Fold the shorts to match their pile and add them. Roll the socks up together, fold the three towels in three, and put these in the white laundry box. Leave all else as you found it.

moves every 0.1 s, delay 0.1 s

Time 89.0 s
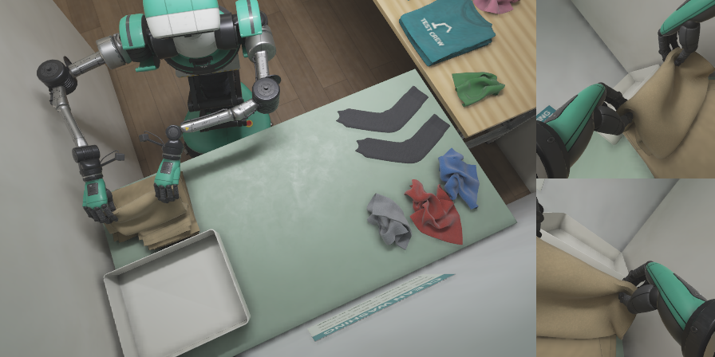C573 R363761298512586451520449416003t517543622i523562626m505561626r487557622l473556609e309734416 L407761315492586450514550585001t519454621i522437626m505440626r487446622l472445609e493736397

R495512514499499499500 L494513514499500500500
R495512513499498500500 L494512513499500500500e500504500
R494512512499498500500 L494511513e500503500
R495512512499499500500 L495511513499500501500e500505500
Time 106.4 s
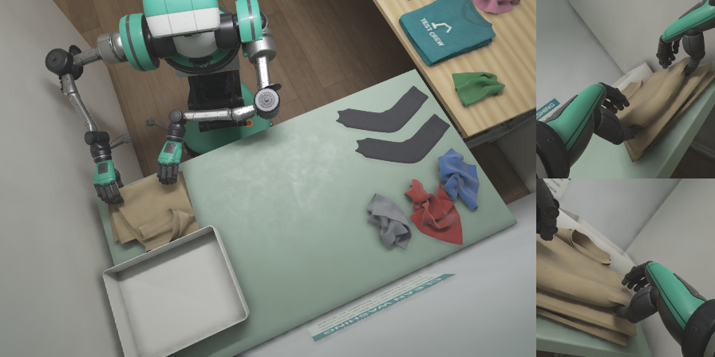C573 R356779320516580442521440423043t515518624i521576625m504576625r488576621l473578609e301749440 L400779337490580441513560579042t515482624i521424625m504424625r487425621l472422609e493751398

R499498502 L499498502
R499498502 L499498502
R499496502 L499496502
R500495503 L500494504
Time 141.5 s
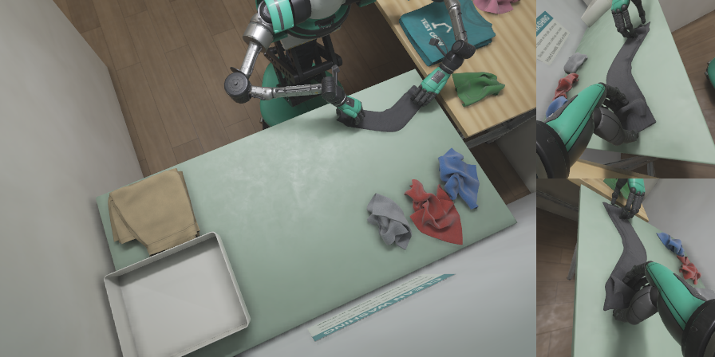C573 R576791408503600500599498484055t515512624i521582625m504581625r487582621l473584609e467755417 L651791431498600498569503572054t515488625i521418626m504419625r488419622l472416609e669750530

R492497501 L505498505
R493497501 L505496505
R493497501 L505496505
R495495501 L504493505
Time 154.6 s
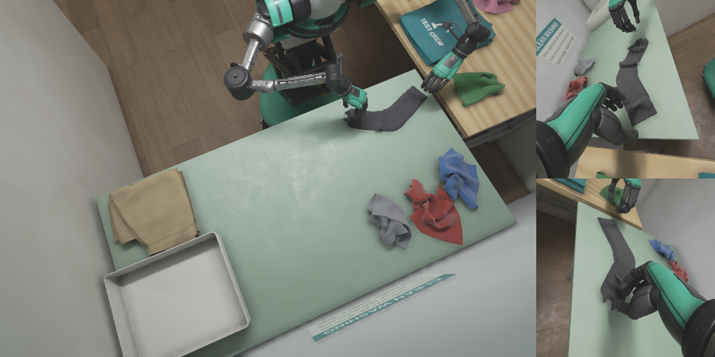C573 R577775408501600500599499485024t515527624i521567625m504566625r488566621l473569609e469744414 L656776436498600498569503572054t515488625i521418626m504419625r488418622l472416609e669745534

hold
hold
R502500500t500494500i500506500m500506500r500507500l500506500
R505500499t500488500i500511500m500512500r500511500l500512500
R506501499t500484500i500516500m500515500r500515500l500514500
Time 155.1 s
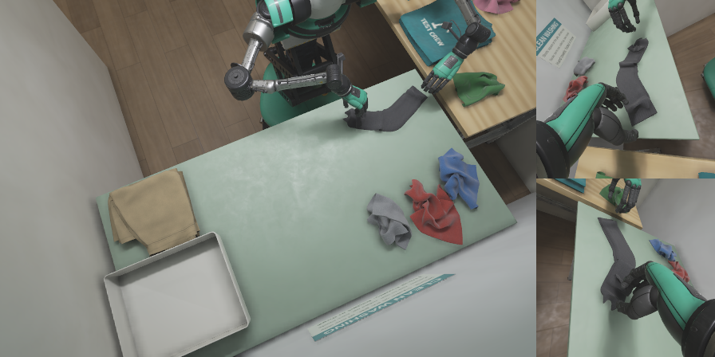C573 R577775408500600500599500485027t515526624i521568625m504567625r488568621l473570609e469744414 L656776436498600498569503572054t515488625i521418626m504419625r488418622l472416609e669745534

R505501498t500483500i500517500m500517500r500517500l500516499
R505502499t500485500i500515500m500515500r500515500l500513498
R505502499500500499500r500510500l500508498
R505503499
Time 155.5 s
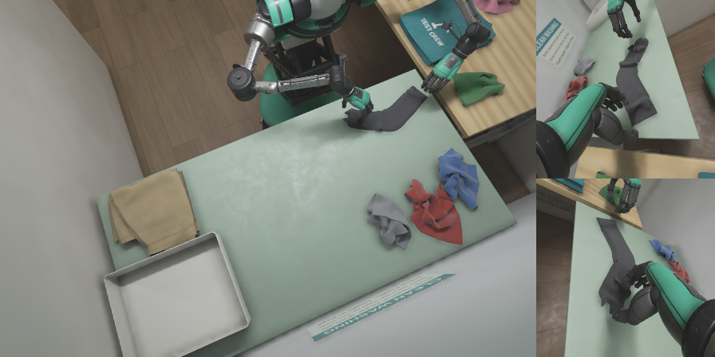C573 R579776408500600500599500485067t515506625i521588625m504588625r488588622l472591609e472744413 L656776436498600498569503572054t515488625i521418626m504419625r488418622l472416609e669745534

R505503499
R505504500
R505504500
R504504499
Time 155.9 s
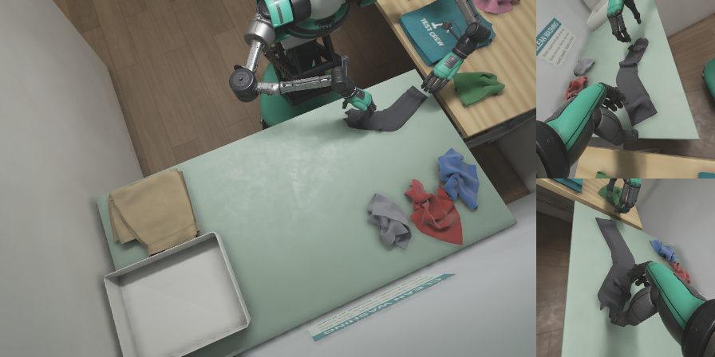C573 R581777407501600500599499485076t515501624i521592625m504592625r488593622l472594608e473745413 L656776436498600498569503572054t515488625i521418626m504419625r488418622l472416609e669745534

R504504499500500499500
R503505499
R503506500
R503508500
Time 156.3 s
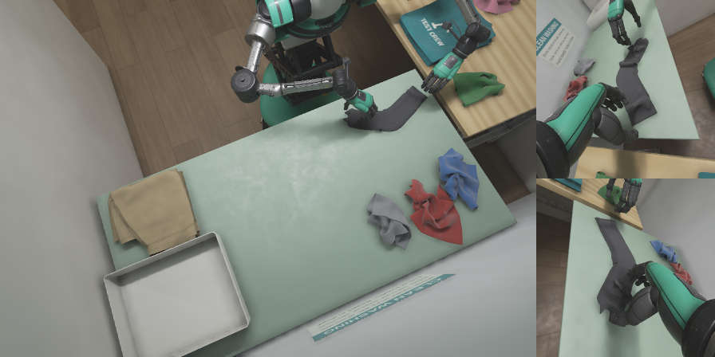C573 R583779407502600500599499485076t515501624i521592625m504592625r488593622l472594608e475746413 L656776436498600498569503572054t515488625i521418626m504419625r488418622l472416609e669745534

R504510499
R504512499
R503514500
R502514500
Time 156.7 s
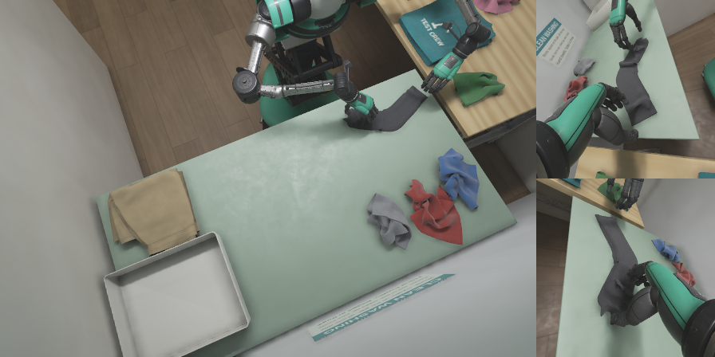C573 R585783407502600500599499485076t515501624i521592625m504592625r488593622l472594608e476748413 L656776436498600498569503572054t515488625i521418626m504419625r488418622l472416609e669745534

R501512500
R501510500
R500508500
R500507500
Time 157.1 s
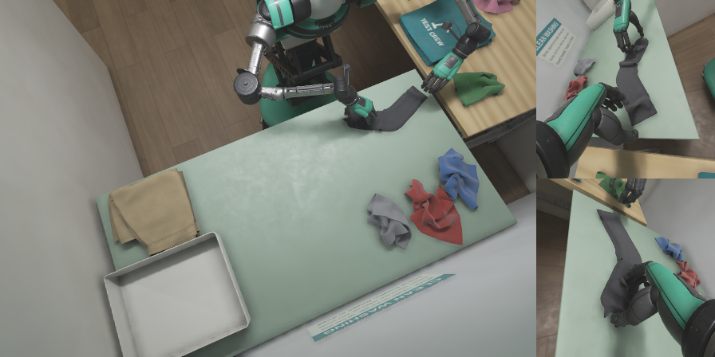C573 R586789407502600500599499485076t515501624i521592625m504592625r488593622l472594608e476750413 L656776436498600498569503572054t515488625i521418626m504419625r488418622l472416609e669745534

R500506500
R500505500
R500504500
R499503500
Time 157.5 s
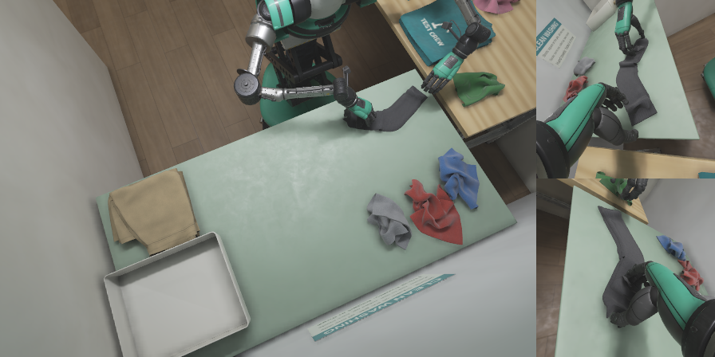C573 R586791407502600500599498485076t515501624i521592625m504592625r488593622l472594608e476751413 L656776436498600498569503572054t515488625i521418626m504419625r488418622l472416609e669745534

R499503500t500502500i500498500m500498500r500498500l500498501
R500502500t500506500i500496500r500494500l500495502
R501502500t500502500i500497500r500498500l500498501
Rt500505500i500496500m500498500r500495500l500496501
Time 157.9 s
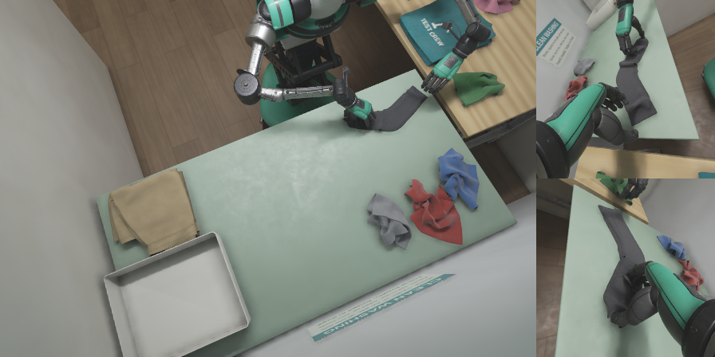C573 R586792407502600500599498485073t515503624i521591625m504592625r488590622l472592608e476752413 L656776436498600498569503572054t515488625i521418626m504419625r488418622l472416609e669745534

Rt501514500i500491500m500495500r500495500l500496500
R500502500500500500500t500503500i500496500r500497500l500498500
Rt500507499i500494500r500495500l500496500
R501502500t500497500i500498500r500499500l500499500e501496499
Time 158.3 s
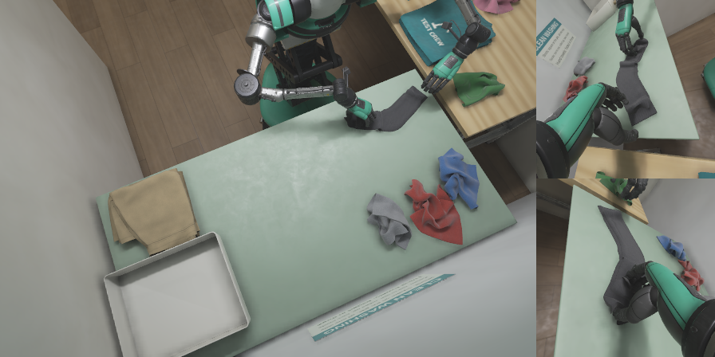C573 R586792407502600500599498485059t515512625i521585625m504588625r488585622l472586609e476752413 L656776436498600498569503572054t515488625i521418626m504419625r488418622l472416609e669745534

Rt500501500i500496500m500495501r500497500l500497500e502496499
Rt500499500
R500502500t500503500i500495500m500495500r500496500l500497500
R500502500m500495500
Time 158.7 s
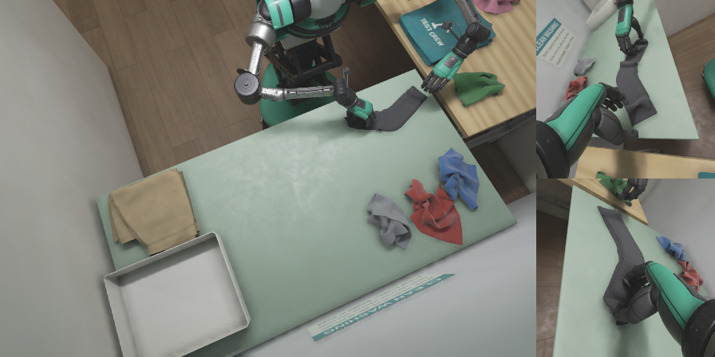C573 R587792407503600500599497485056t515512624i521582625m504584625r488582622l472583609e476751413 L656776436498600498569503572054t515488625i521418626m504419625r488418622l472416609e669745534

R500502500t500505500i500498500m500499500r500496500l500496500
R500502500t501516498i500492500m500496500r500496500l500496500
R501502500t500503500i500495500m500496500r500496500l500496500
R501502500500500500500t499500500i500495500m500496500
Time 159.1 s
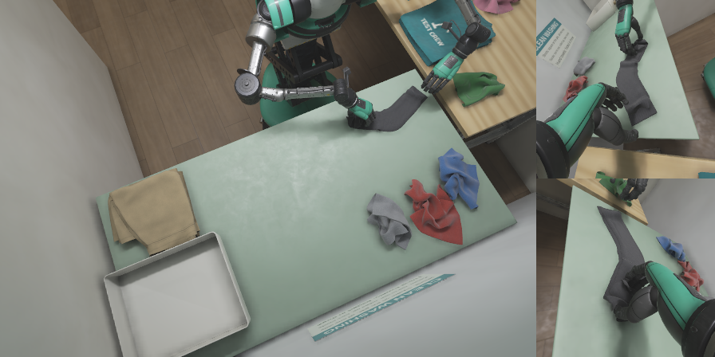C573 R587792406503600500599497485045t515519624i521578625m504581625r488577622l472579609e476751413 L656776436498600498569503572054t515488625i521418626m504419625r488418622l472416609e669745534

Rt499498501i500496500m500496501r500496500l500496500
R500502500m500496500
Rt500504500i500496500m500496500r500496500l500496500
R500502500i500496500m500495500l500497500
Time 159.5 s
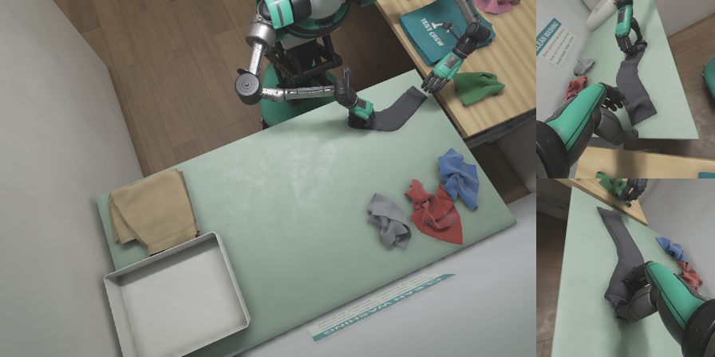C573 R587792406504600499599496485038t515521624i521573625m504575625r488573622l472575609e477751413 L656776436498600498569503572054t515488625i521418626m504419625r488418622l472416609e669745534

R500502500500500500500t500505500i500495500r500496500l500496500
R501502500m500496500
Rt500504500i500495500m500496500r500495500l500496500
R500502500500500500500t500503500m500496500
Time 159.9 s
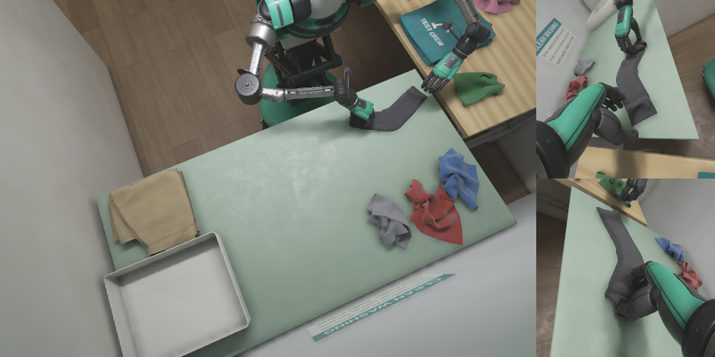C573 R588792406504600499599496485029t515526624i521569625m504570625r488569622l472571609e477751413 L656776436498600498569503572054t515488625i521418626m504419625r488418622l472416609e669745534

R500502500t500505500i500495500m500496501r500496500l500495500
Rt500504500i500496500m500496501
R501502500500500500500t500505500i500495500m500496500r500496500l500496500
R501502500500500499500t500502500i500497500r500496500l500497500
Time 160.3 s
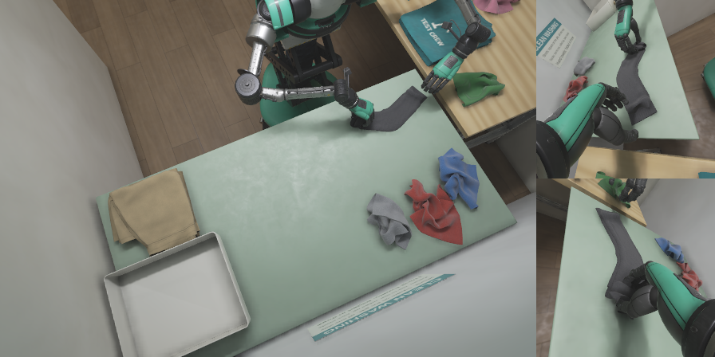C573 R588792406505600499599495485020t515530625i521565626m504566625r488564622l472566609e477751413 L656776436498600498569503572054t515488625i521418626m504419625r488418622l472416609e669745534

Rt500510497i500495498m500497499r500495500l500495500
Rt500502500i500497500m500498500r500498500l501498500
R500502500t499504500i500496500m500496500r500495500l501494500
R501502500r500495500l500495500
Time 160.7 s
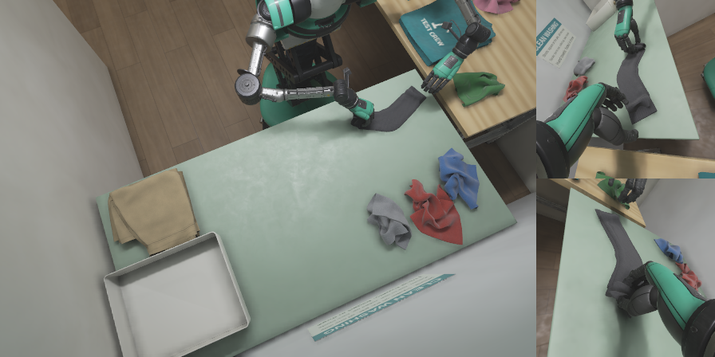C573 R589792406506600499599494485011t516535624i521561625m504562625r488560622l472561609e477751413 L656776436498600498569503572054t515488625i521418626m504419625r488418622l472416609e669745534

R501502500t500505500i500495500m500496500r500494500l500495500
Rt500506500i500494500m500495500r500494500l500494500
R500502501t500507499i500494499m500495500r500494500l500495500
R500502501t500503499i500494499m500495500r500494499l500494500
